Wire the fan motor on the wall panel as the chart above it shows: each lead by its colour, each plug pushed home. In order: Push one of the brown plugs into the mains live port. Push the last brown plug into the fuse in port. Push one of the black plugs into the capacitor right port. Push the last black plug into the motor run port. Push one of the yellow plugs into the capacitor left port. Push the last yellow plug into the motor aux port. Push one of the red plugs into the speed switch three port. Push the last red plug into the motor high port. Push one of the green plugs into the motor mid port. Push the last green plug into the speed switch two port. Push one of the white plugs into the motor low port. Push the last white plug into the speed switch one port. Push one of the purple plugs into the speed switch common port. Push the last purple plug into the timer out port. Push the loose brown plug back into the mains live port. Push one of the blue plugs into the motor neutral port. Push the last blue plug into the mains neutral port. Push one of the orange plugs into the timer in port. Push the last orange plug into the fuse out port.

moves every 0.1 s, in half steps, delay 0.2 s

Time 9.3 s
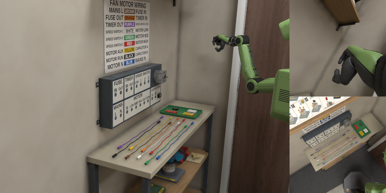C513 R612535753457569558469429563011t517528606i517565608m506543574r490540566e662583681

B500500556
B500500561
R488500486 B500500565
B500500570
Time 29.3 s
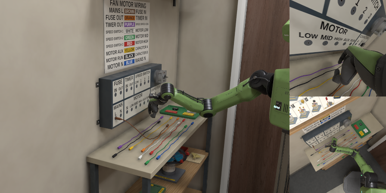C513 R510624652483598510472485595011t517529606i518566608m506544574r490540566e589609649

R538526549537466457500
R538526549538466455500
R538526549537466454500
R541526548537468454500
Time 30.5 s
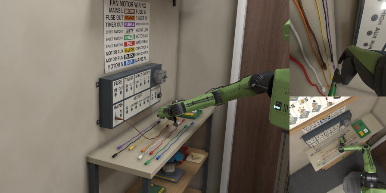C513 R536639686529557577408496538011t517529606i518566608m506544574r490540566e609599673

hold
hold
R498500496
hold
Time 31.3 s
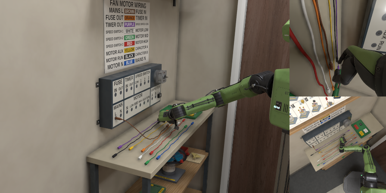C513 R536645687530558576407499537011t517529606i518566608m506544574r490540566e610601672

R499528497496498500500
hold
Rt501505501i500495500
hold
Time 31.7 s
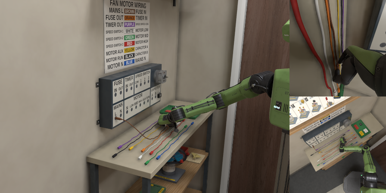C513 R536651687530560574407502536011t516529606i517566608m506544574r490540566e611604671

Ri501495500
R501508498t502503500i501494500
hold
Ri501494499
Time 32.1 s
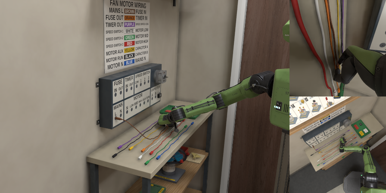C513 R536650687530560574407502536006t516532607i518562608m506544574r490540566e611604671

Rt502503499i501494499
Ri501494499
Rt502504500i501494500
Rt501500500i500496499
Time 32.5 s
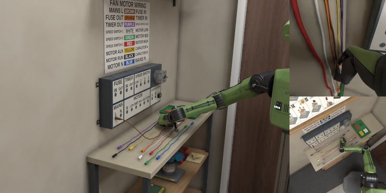C513 R536650687530560574407501536002t516534606i518558609m506544574r490540566e611604671

Rt502502498i501496497r500500499
Rt502506496i502492495m500500497r500500497
Rt502509496i502490495
Rm500500497r500500497
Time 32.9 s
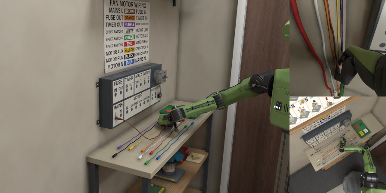C513 R536651687530560574407501536001t516534606i518557608m506544574r490540566e611604671

R502494497503502499500m500500497r500500497
R504472498507502500500m500500497
R501448498512504500500t502509496m500500497r500500497
R502434497513504501500t501507497i501493496m500500497
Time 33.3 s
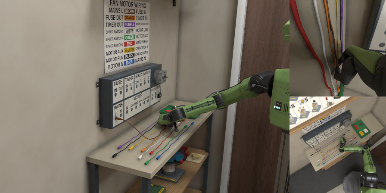C513 R536649687530560574407501537001t517534606i519556608m506544569r490541561e611604671

R500444496511504502500t501504498i501495497m500500497r500501497
Rm500500497
R501496498m500501498
Ri501496498r500501499
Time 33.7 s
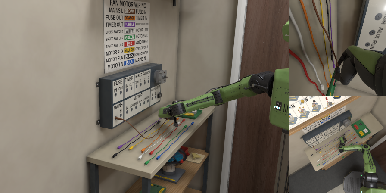C513 R536637687532554578408497539001t517534606i519556608m507544566r490541558e609599673

hold
hold
hold
hold
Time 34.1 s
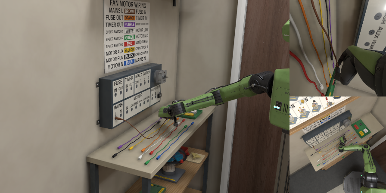C513 R536637687532554578408497539001t517534606i519556608m507545564r490542557e609598673

hold
R487488476499490495500
R472474450498478487500
R456460425496468484500
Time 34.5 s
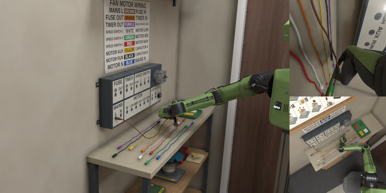C513 R536637687532554578408498539001t517534606i519556608m507545564r490542557e609598673

R450452409495460481500
R446446400496456479500t500505498i500495498
R445446397496454479500t501506497i501494497
R445444394498454480500t501507497m500500499r500501499
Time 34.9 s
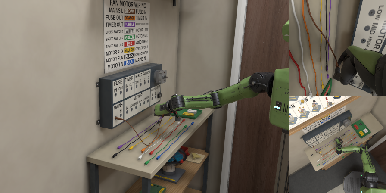C513 R525626669515553583401513510001t517534606i519556608m507545564r490542557e602604665

R446444393501452482500i501493496
R447444391503452483500t501509496i501492495
R447444391502454485500i501491495
R448444389504454486500
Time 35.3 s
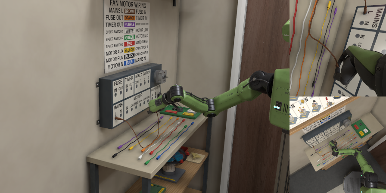C513 R513613648493553584407527475001t517534607i519556608m507545563r490543556e591611649

R449444387507452485500
R450444386507452485500t501510495
R451442384507454485500
R452442382508454486500
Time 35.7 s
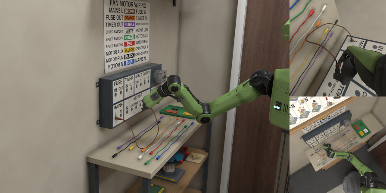C513 R503602630473553580422536450001t517534607i518556608m507545563r490543556e581612633

R451440384510452487500
R447440386512454488500
R439442396512456488500
R432458431510470492500
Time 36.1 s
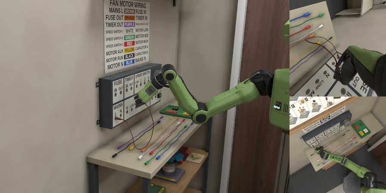C513 R491590608452553570448547429001t517534607i518556608m507545563r490543556e570605612

R429478471507486497500
R438492498503496502500
R450498505
R472498497
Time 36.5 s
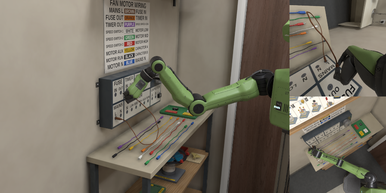C513 R477583600442552563465553423001t517534607i518556608m507545563r490543556e563590600

R488496488
Rt501508496i502492496m500500499
Rt500505497i501495497
Rt500504498i501496498m500501500
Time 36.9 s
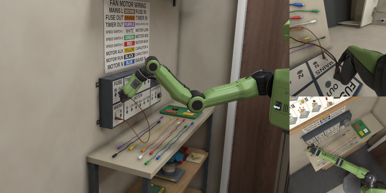C513 R472582602441551563464553423001t517534607i518556608m507545563r490543556e562586600

Rm500500501
Rr500499501
Rm500499501
hold
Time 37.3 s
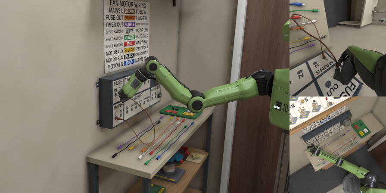C513 R472583602441551563464553423001t517534607i519556608m507545563r490543556e562586600

hold
hold
R493496484499500497500
R491492483498502496500
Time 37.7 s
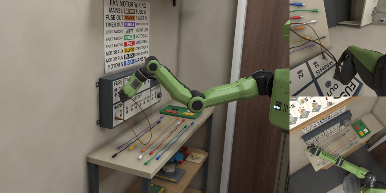C513 R472583602441551563464553423001t517534607i519556608m507544564r490542557e562586600

R488492486
R486494489
R485498491
R487498490
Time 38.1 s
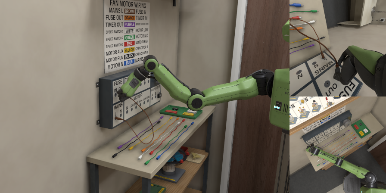C513 R471582602443553563464553423001t517534607i519556608m507544564r490542557e561583600

R487496490
R489496491
hold
R493498489t501505498i501495497
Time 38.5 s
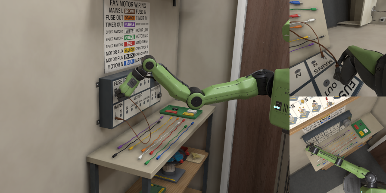C513 R469582603443553562464552423001t517534606i519556608m507544564r490542557e561582600

Rt501506497
Rt501507497i501494497r500501499
Rt501508496i501493496m500501499
hold
